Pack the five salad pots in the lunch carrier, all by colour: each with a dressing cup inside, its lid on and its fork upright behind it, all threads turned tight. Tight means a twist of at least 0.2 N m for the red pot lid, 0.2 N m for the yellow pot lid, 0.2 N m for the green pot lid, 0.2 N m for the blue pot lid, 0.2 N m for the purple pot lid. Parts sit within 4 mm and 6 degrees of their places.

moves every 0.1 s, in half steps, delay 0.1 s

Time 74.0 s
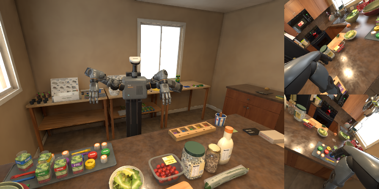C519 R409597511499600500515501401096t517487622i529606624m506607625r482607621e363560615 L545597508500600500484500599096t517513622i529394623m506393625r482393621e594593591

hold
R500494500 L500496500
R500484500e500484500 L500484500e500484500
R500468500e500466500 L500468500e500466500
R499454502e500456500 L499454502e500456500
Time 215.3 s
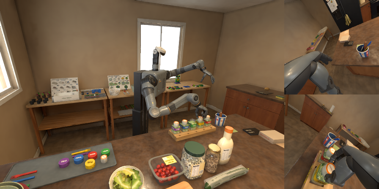C519 R632641524502600499599498515035t517520624i526571625m506571624r487542557e526619494 L683584623500600500414500550096t517513622i529394623m506393625r482393621e611572702

R485458485500506500500t500498500i500503500m500503500
R464456466500510500500t500492500i501509500m500508500r500499504
R441472444502516501500t500488500i501513500m500513500r500499505
R421488424502520501500t500490500r500499505
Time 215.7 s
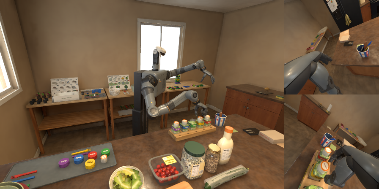C519 R627634518502600499599498510046t517515624i526577625m506577625r487541559e523617492 L683584624500600500414500550096t517513622i529394623m506393625r482393621e611572702

R408498413500524500500r500499505e397492499
R404502407500526500500r500499505e391490507
R404502407501528503500e393486513
R404502407501530503500
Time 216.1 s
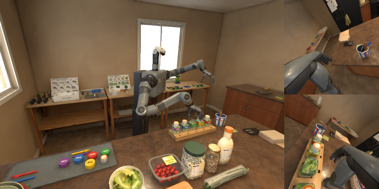C519 R606633497502600500599498489063t517507624i527586625m506586624r487540566e496614492 L683584623500600500414500550096t517513622i529394623m506393625r482393621e611572702

R404502407499532502500
R404504407499534502500
R402504406499536502500
R399504409500540500500
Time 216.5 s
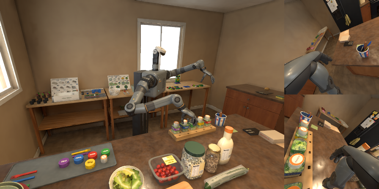C519 R586633477501600499594499465063t517507624i527586625m506586624r487540566e477611499 L683584623500600500414500550096t517513622i529394623m506393625r482393621e611572702

R396506412500544500500
R392506419501546503500
R385508427501548503500
R379508436500550500500
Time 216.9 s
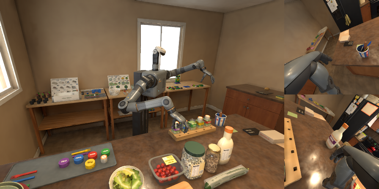C519 R563634460501600500578499437063t517507624i527586625m506586624r487540567e465611510 L683584623500600500414500550096t517513622i529394623m506393625r482393621e611572702

R376510443500550500500
R373508452501552503500
R370510460501552503500
R369510466502554501500
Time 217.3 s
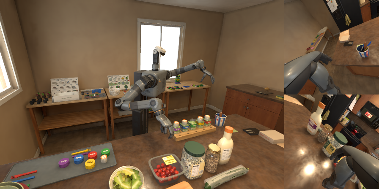C519 R540635450501600499553499416063t517507624i527586625m506586624r487540567e458612521 L683584623500600500414500550096t517513622i529394623m506393625r482393621e611572702

R367510472502554501500
R366510473502552501500
R366510473502552501500
R367510472502550501500
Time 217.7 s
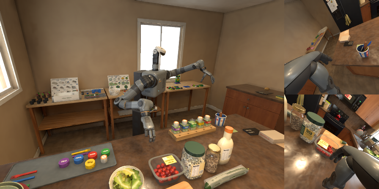C519 R512636443501600500518500402063t517507624i527586625m506586624r487540567e454614535 L683584623500600500414500550096t517513622i529394623m506393625r482393621e611572702

R369510472501548503500
R369512472501548503500
R368514474500546500500
R368520474500544500500e498498506
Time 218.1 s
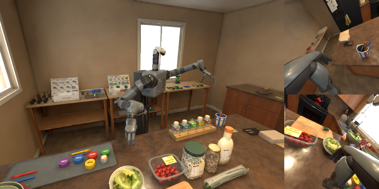C519 R480638436501600500479500402063t517507624i527586625m506586624r487540567e453615541 L683584623500600500414500550096t517513622i529394623m506393625r482393621e611572702

R372532474502544501500e499498497
R377540474501542503500
R381546475499540502500
R396548479500534500500
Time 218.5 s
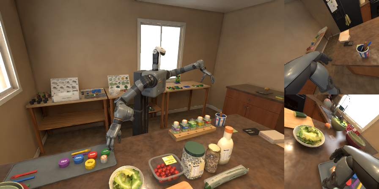C519 R457644431501600500453501412063t517507624i527586625m506586624r487540567e453614540 L683584623500600500414500550096t517513622i529394623m506393625r482393621e611572702

R422546483500526500500
R453534489499516502500
R483518495
hold
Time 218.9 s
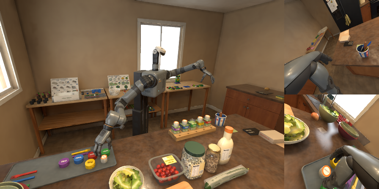C519 R442652427501600500439501421063t517507624i527586625m506586624r487540567e455616537 L683584623500600500414500550096t517513622i529394623m506393625r482393621e611572702

hold
R502500501500500500500
R498510499t500506500i500495500m500495500
R495526496
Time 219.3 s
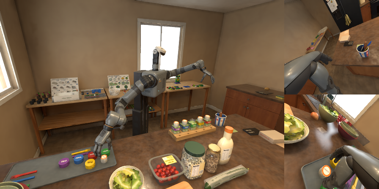C519 R442653427501600500439500421063t517507624i527586625m506586624r487540567e455616537 L683584623500600500414500550096t517513622i529394623m506393625r482393621e611572702

R493536495502500501500m500495500
R495538496t500503500i500499500m500499500
R499530497t500507500i500497500m500497500r500501498
R502522501t500501500i500499500m500499500r500501500
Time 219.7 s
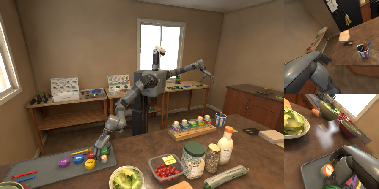C519 R441661426500600501439501421051t517514624i527581625m506581624r487540566e457618536 L683584623500600500414500550096t517513622i529394623m506393625r482393621e611572702

R499512502t500499500r500500501
R499504502
hold
hold
